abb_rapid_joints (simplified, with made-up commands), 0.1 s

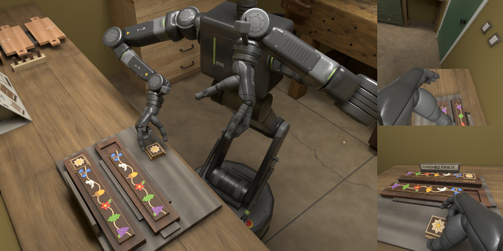R joints 59 59 -93 137 5 -62 132, 380 -110 74, 22 60 -77, 94 -34 0, 52, tips 15 1 124, 15 93 126, 6 43 74, -10 40 66, -22 39 59. L joints 114 49 -71 119 -103 111 -14, 452 204 437, 68 -42 -60, -18 -89 42, 96, tips 15 12 123, 21 -106 124, 4 -106 125, -13 -107 122, -28 -104 102. Torso joints 326. Base. Camera 918 525 942, -55 -47 -69, -64 77 -2
T_ROB_R: MoveAbsJ [59.0,59.1,-93.0,137.3,4.7,-62.1,131.8], v10, fine, tool0;
T_ROB_R: g_MoveTo 52.2;
T_ROB_R: Set_thumb [14.8,0.8,124.4];
T_ROB_R: Set_index [15.1,92.8,125.6];
T_ROB_R: Set_middle [6.3,43.1,73.7];
T_ROB_R: Set_ring [-9.7,39.9,65.9];
T_ROB_R: Set_little [-21.6,38.8,59.4];
T_ROB_L: MoveAbsJ [114.1,49.1,-70.6,119.0,-102.8,110.7,-13.8], v10, fine, tool0;
T_ROB_L: g_MoveTo 96.0;
T_ROB_L: Set_thumb [15.0,12.0,123.1];
T_ROB_L: Set_index [21.1,-105.7,124.2];
T_ROB_L: Set_middle [4.0,-106.2,125.3];
T_ROB_L: Set_ring [-12.6,-106.9,121.5];
T_ROB_L: Set_little [-28.1,-104.4,102.2];
Set_torso [325.7];
Set_base [0.0,0.0,0.0];

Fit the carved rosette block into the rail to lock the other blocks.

T_ROB_R: MoveAbsJ [59.1,59.1,-92.9,137.2,4.9,-62.0,131.7], v20, fine, tool0;
T_ROB_R: g_MoveTo 52.3;
T_ROB_R: Set_thumb [14.6,0.7,124.3];
T_ROB_R: Set_index [15.1,93.1,125.6];
T_ROB_R: Set_middle [6.3,43.2,73.8];
T_ROB_R: Set_ring [-9.8,39.9,65.8];
T_ROB_R: Set_little [-21.1,39.3,59.3];
